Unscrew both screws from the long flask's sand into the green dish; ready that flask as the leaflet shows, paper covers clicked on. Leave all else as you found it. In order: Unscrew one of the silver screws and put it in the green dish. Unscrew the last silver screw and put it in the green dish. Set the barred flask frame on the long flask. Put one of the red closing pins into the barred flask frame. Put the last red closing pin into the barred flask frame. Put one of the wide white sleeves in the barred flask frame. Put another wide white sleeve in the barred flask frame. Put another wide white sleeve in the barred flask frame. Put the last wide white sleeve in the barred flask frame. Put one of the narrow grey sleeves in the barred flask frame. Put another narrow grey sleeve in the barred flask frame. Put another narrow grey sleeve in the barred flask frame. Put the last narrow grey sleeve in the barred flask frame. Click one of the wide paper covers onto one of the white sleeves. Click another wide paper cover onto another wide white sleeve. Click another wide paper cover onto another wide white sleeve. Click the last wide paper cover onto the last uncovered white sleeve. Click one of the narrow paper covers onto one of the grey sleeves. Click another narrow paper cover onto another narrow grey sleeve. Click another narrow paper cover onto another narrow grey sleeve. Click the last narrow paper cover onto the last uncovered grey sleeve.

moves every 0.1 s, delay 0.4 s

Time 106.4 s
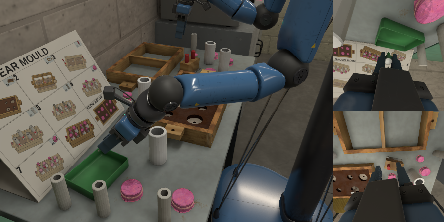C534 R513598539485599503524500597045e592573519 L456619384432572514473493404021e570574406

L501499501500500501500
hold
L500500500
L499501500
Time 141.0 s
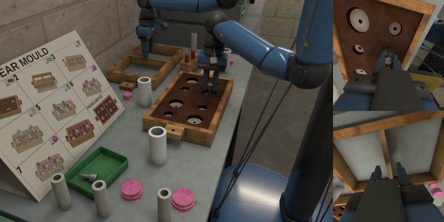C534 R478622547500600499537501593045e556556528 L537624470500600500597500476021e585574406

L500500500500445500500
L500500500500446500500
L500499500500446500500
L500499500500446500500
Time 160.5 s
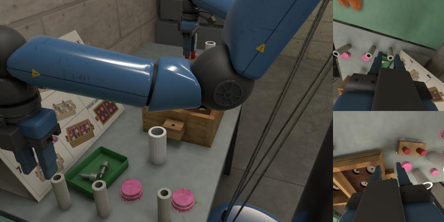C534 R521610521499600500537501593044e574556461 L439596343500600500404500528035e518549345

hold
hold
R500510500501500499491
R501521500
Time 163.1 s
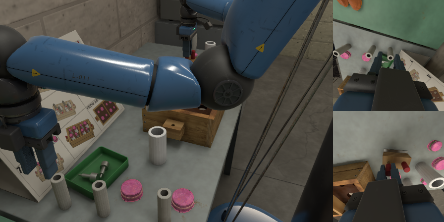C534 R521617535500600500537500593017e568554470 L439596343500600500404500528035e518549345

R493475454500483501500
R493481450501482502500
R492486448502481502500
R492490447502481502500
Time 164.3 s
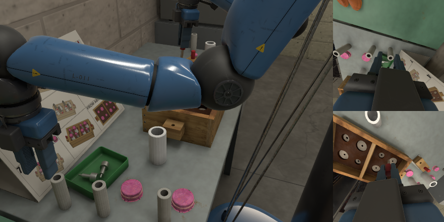C534 R512588481492600504467494594017e585557449 L439596343500600500404500528035e518549345

R491502445499481500500
R492504446499481499500
R493506446499481498500
R493510446499481497500
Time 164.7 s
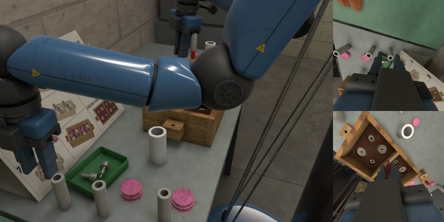C534 R509587457490599502442493581017e589557449 L439596343500600500404500528035e518549345

R493515448500482496500
R494523453501483495500
R495529461501485495500
R497528475500489497500
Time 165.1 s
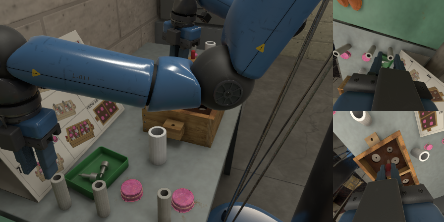C534 R505589433492600499421495561017e585557450 L439596343500600500404500528035e518549345

R499523489500493499500
R500513497
hold
hold
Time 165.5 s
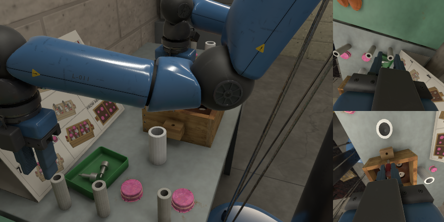C534 R503600414500600500409500541017e575557447 L439597343500600500404500528035e518549345

hold
R500503499
R500506498
R500509499
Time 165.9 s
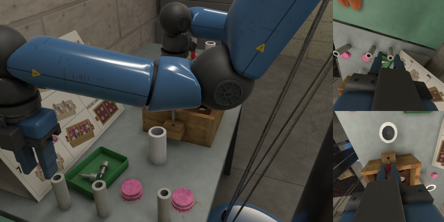C534 R503604413500600500407500537017e575557446 L439596343500600500404500528035e518549345

R500512500
R500514500
R500515500
R500516500
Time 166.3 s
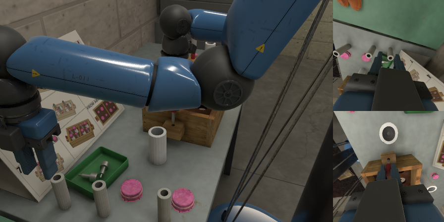C534 R503606412500600500407500537017e575557446 L439597343500600500404500528035e518549345

R500515500
R501514500
R501512500
R500507500
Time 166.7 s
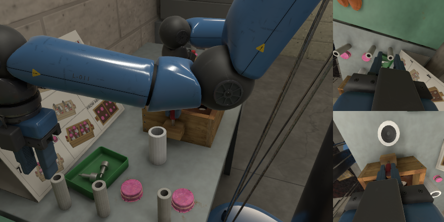C534 R503613412500600500407500537017e575557446 L439596343500600500404500528035e518549345

hold
hold
hold
R499500500
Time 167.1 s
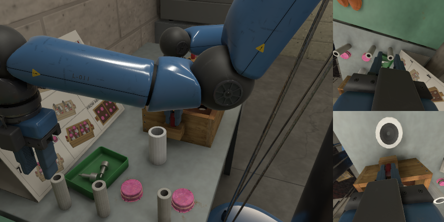C534 R503618412500600500407500537017e575557447 L439596343500600500404500528035e518549345

hold
R500500500
hold
hold
hold
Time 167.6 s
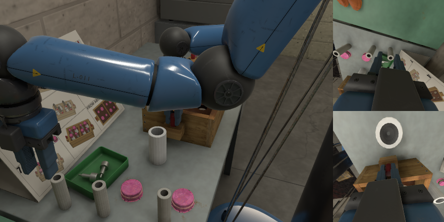C534 R503618412500600500407500537017e575557446 L439597343500600500404500528035e518549345

hold
hold
R500500500500500500518
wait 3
R500498500
R500491500
R500482503500501500500
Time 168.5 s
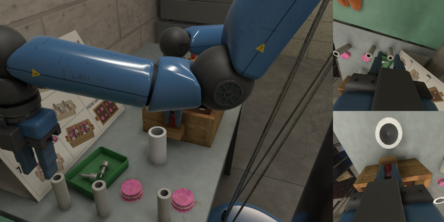C534 R503618412500600500407500537027e575557446 L439596343500600500404500528035e518549345

R500474512500505500500
R499472523500509500500
R497482533500511500500
R497494537500511500500
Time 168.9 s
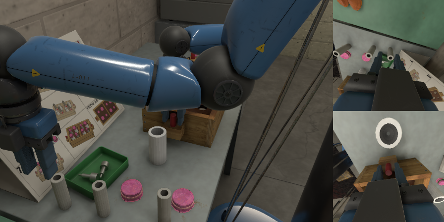C534 R503617412500600500407500537035e575557446 L439596343500600500404500528035e518549345

R498499530500508500500
R498500520501505500500
R499500509501503500500
hold
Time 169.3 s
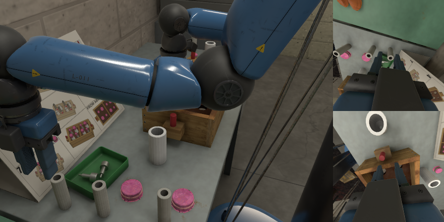C534 R502606422500600499412500548035e577557448 L439596343500600500404500528035e518549345

hold
R501500500
B500499500
B499493497
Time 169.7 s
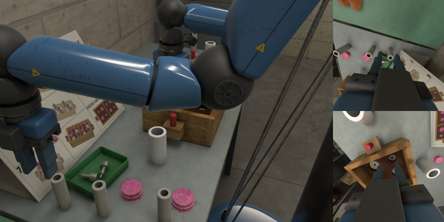C534 R501606431500600500417500555035e579557449 L439596343500600500404500528035e518549345

B499482493
B498471488
B497461484
B496454481
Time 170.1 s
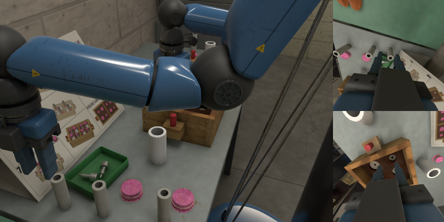C534 R501606431500600500417500556035e579557449 L439597343500600500404500528035e518549345

B495449480
B495448479
B495450479
B496455481
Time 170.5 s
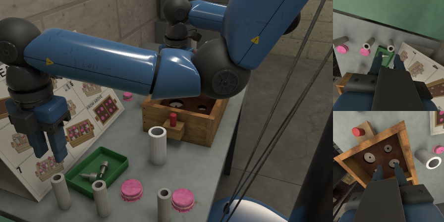C534 R506606444500600501419500558035e585557461 L441597358500600501405500531035e521549358

B497461484
B498470488
B498480491
B499491496
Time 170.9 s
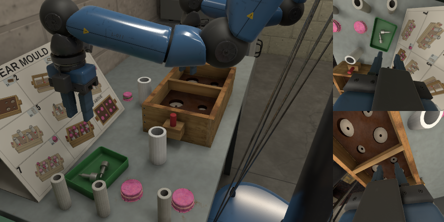C534 R518606473500600500423500564035e597557483 L447596391500600500407500537035e526549384

hold
hold
hold
hold
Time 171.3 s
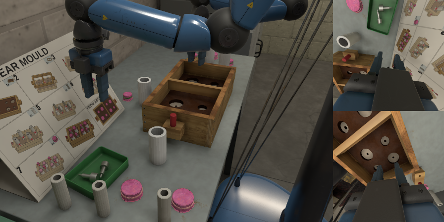C534 R526606490499600499425500567035e605557496 L452596411500600499409500541035e531549400

hold
hold
hold
hold
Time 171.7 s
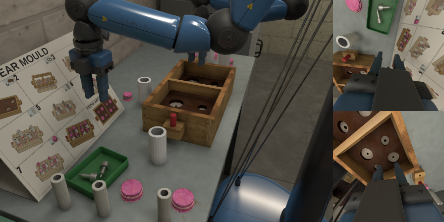C534 R526606488500600500425500567035e606557496 L452597409500600500409500541035e531549401

hold
R500501509500501500500 L503502507500503499530
R501503523500502500500 L508503517501507498500
R503504538500503500500 L514505527501512497500
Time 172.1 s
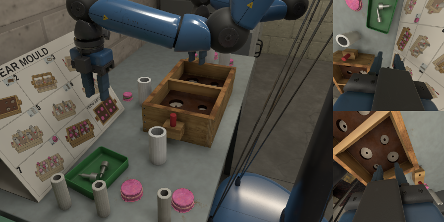C534 R526606490500600500425500567035e606557496 L452596411500600500409500541035e531549401

R503505547500504500500 L517507535501515496500
R503506551500505500500 L519508538502516496500
R503506552501505500500 L519508538503516496500
R503505551501505500500 L519508538503516496500
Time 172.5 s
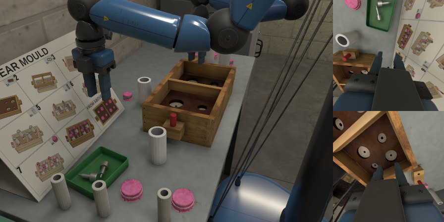C534 R526607494500600500426500568035e606557496 L454597413501600501411501546035e531549402

R502505551501505500500 L518508538503516496500
R502505551501504500500 L519508538504516495500
R502505548501504500500 L519508539504517495500
R502504538501503500500 L519508538504517496500
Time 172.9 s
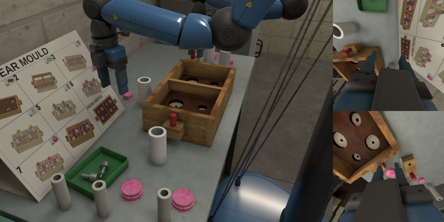C534 R528610516500600499431500573035e606557497 L462601430507600502425504566065e534550406

R501503526500502500500 L518507538504516497500
R500501512 L518507537505515497500
R501499503 L517507534505514497500
R500499500501500500500 L513505525504511497500
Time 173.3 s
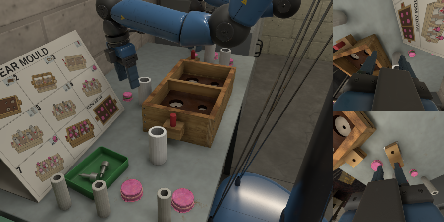C534 R529612538500600500436500577035e600557501 L470605447515599504444505583065e534549412

L508503518503508498500
L504502509
hold
hold
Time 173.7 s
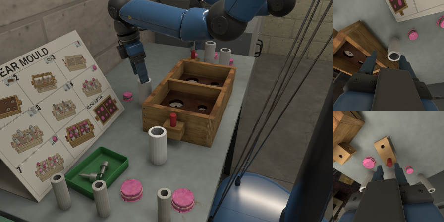C534 R530613545500600499438500578035e598556503 L478608464521598506466502594065e534547418

hold
R499510501
R498520502
R499523502
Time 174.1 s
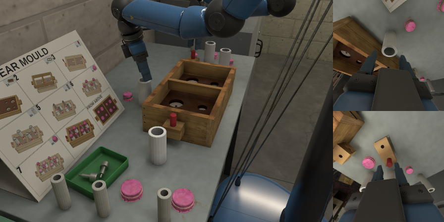C534 R529613545500600500438500578035e598556503 L481609468523597507473500596065e533546420

R500520501
R500512500
L501499500
hold
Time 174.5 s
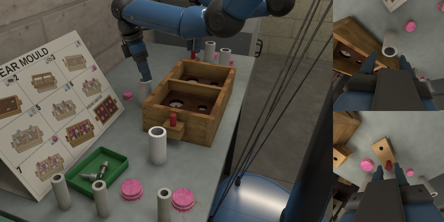C534 R529619545500600500438500578035e597556503 L481609468523597507473500596065e533547420

R501499499
R501500499500500500465 L500500500
R500500500
hold
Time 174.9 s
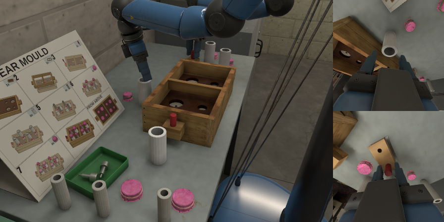C534 R529623546500600500438500578035e597556504 L481609468523597507473500596065e533547420

hold
hold
hold
R501498500
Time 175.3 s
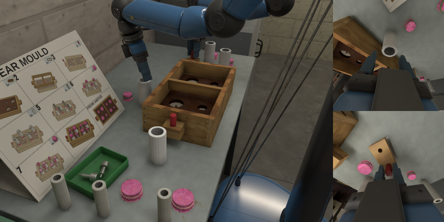C534 R529623545500600500438500578019e597556504 L481609468523597507473500596065e533547420

R500490500 L499500500500502504500
R500482500 L499500500500504508500
R500474500 L499500499499506511500
R502469497500499500500 L498500499499507514500
R505470486500494500500 L498500499498508516500
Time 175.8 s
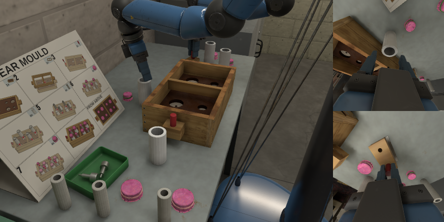C534 R529622545500600500438500578016e597556504 L480609468522597507473500596065e533547420

R509475473500489500500 L497499500497509517500
R513482464500485499500 L497499500497509516500
R514487460499484499500 L498499499497508515500
R514491459499484500500 L498499499498506512500
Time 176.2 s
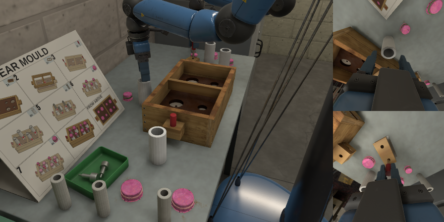C534 R529611544499600500436499577016e598556503 L480609468505600504483497598065e540550418

R514494460499484500500 L499499500498504508500
R514497461500484500500 L499499500499502504500
R512500464500486500500
R509505474499489500500
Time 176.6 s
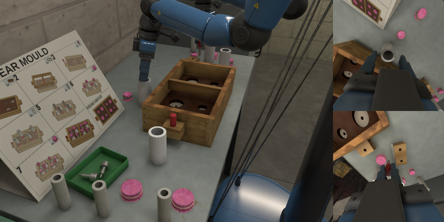C534 R535603528500600500421500561016e606557498 L478609468481598500496499600065e548553415

R505509485499493500500
R502507494
hold
R500500500
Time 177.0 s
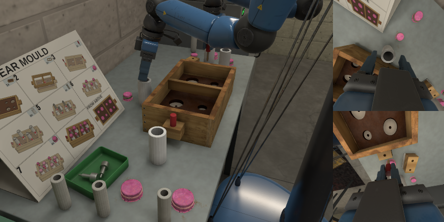C534 R540602512500600501409500541016e617557494 L478609468476597500499500600065e551554413

hold
hold
hold
L501500500
hold
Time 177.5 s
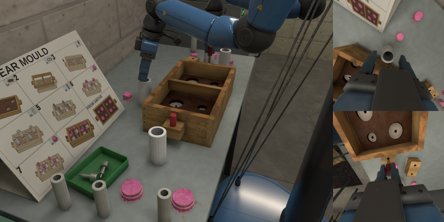C534 R541604509500600500407500538016e619557494 L478609468476597500499500600065e550554413

hold
L500500500
hold
L500500500
R500501500 L500504500
R501503500500499500500 L500512500
R501507500 L500521500
R501511500 L499527501
R500513500 L499526500
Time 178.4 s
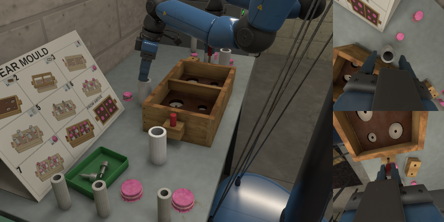C534 R541604509500600500407500538016e619557494 L478609468476597500499500600065e551554413

R500515500 L500521500
R500515500 L501514500
R501515500
R500514500
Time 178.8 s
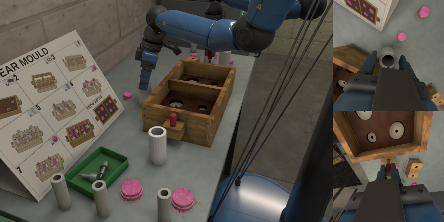C534 R542608509500600500407500537016e620557494 L478619468476597500499500600065e550554414

R502514499
R502510499
hold
hold
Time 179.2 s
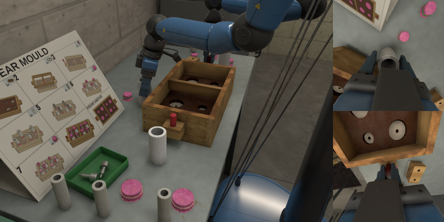C534 R541615509499600500407499537016e620557494 L478624468476597500499500600065e549553414

R500500500500500500500
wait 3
R500500500500500500540 L500500500500499500481
R500500500500500500540
R500500500500500500540
R500500500500500500540
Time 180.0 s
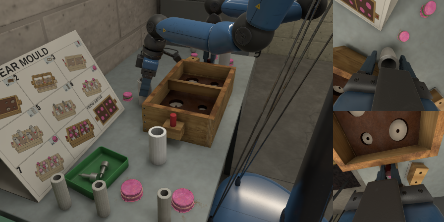C534 R541618509499600500407499537016e620557494 L478624468476597500499500600065e550553414

R500500500500500500540
R500499500500500500533
L500500500500500500495
hold
